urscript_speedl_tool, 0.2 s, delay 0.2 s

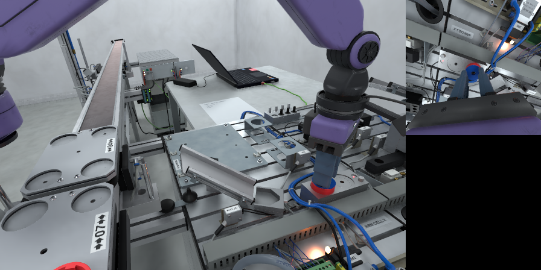R 201 281 334, 0 100 0, -67 0 -74, 26. Camera 348, -4 48 88, 100 8 0

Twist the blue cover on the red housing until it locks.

speedl(in_tool([0.000, 0.000, 0.022, 0.00, 0.00, 0.00]), a=5)
rq_move(186)
